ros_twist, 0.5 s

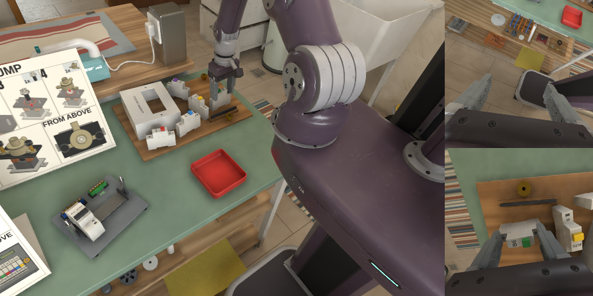R -54 -604 876, 0 1 -100, 100 7 0, 62. L 313 207 1030, 9 -63 -77, -98 -20 5, 94. Base. Camera 430 30 1489, -41 -52 -75, -82 57 5

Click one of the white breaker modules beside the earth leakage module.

right_twist: {linear: {x: 0.000, y: 0.002, z: -0.001}, angular: {x: 0.01, y: 0.00, z: 0.00}}
right_gripper: {position: 0.010}
left_twist: {linear: {x: 0.000, y: 0.000, z: 0.000}, angular: {x: 0.00, y: 0.00, z: 0.00}}
left_gripper: {position: 0.094}
cmd_vel: {linear: {x: 0.000, y: 0.000}, angular: {z: 0.000}}
